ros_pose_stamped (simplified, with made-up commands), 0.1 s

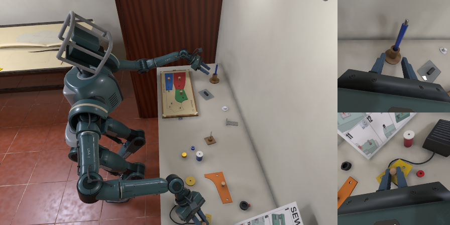R 499 -625 48, 49 -53 -69, -73 -68 1, 16. L 704 343 77, 78 -27 -56, -33 -94 0, 44. Base. Camera 385 -896 979, 2 69 -72, 100 -7 -5
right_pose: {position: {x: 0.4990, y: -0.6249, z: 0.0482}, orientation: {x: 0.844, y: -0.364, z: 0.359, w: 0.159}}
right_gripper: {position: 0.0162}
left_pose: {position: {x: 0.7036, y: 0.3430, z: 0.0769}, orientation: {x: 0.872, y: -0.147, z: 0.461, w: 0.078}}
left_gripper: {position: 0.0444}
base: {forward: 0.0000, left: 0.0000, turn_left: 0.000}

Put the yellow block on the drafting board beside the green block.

right_pose: {position: {x: 0.5058, y: -0.5896, z: 0.0691}, orientation: {x: 0.863, y: -0.319, z: 0.367, w: 0.140}}
right_gripper: {position: 0.0000}
left_pose: {position: {x: 0.7035, y: 0.3430, z: 0.0768}, orientation: {x: 0.872, y: -0.147, z: 0.461, w: 0.078}}
base: {forward: 0.0002, left: 0.0002, turn_left: 0.000}
